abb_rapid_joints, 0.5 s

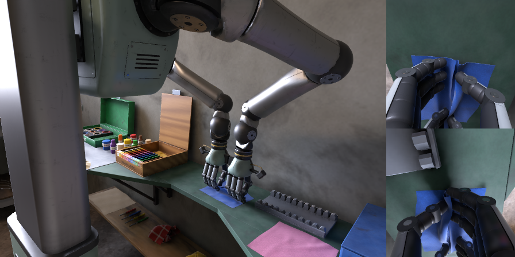R joints 73 30 -114 96 -58 -17 -16, 435 -153 16, -2 1 -100, -99 17 2, 0, tips 0 -13 143, 23 3 145, 0 4 145, -23 1 145. L joints 74 -2 -117 73 -61 -7 -24, 459 -39 18, -1 0 -100, 98 -18 -1, 13, tips 0 17 144, 23 -15 146, 0 -14 146, -23 -16 146. Torso joints 884. Base. Camera -275 -535 454, 74 63 -24, 65 -76 2
T_ROB_R: MoveAbsJ [72.9,30.3,-114.2,95.9,-58.3,-16.7,-16.5], vmax, fine, tool0;
T_ROB_R: g_MoveTo 0.0;
T_ROB_R: Set_thumb [0.0,-13.1,142.7];
T_ROB_R: Set_index [23.0,3.2,144.7];
T_ROB_R: Set_middle [0.0,3.9,145.3];
T_ROB_R: Set_ring [-23.0,1.1,144.6];
T_ROB_L: MoveAbsJ [74.0,-1.6,-116.6,72.6,-60.8,-7.2,-24.5], vmax, fine, tool0;
T_ROB_L: g_MoveTo 12.6;
T_ROB_L: Set_thumb [0.0,16.7,144.1];
T_ROB_L: Set_index [23.0,-15.5,146.0];
T_ROB_L: Set_middle [0.0,-13.6,146.1];
T_ROB_L: Set_ring [-23.0,-16.5,146.4];
Set_torso [884.2];
Set_base [0.0,0.0,0.0];

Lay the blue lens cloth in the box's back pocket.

T_ROB_R: MoveAbsJ [72.7,30.3,-114.3,95.8,-58.1,-16.9,-16.6], vmax, fine, tool0;
T_ROB_R: Set_thumb [0.0,-10.6,141.7];
T_ROB_R: Set_index [23.0,2.6,144.9];
T_ROB_R: Set_middle [0.0,0.4,144.3];
T_ROB_R: Set_ring [-23.0,1.5,144.6];
T_ROB_L: MoveAbsJ [75.0,-1.4,-115.8,73.5,-61.9,-6.9,-23.9], vmax, fine, tool0;
T_ROB_L: g_MoveTo 60.7;
T_ROB_L: Set_thumb [0.0,40.5,144.6];
T_ROB_L: Set_index [23.0,-37.5,146.6];
T_ROB_L: Set_middle [0.0,-37.9,146.3];
T_ROB_L: Set_ring [-23.0,-38.6,147.2];
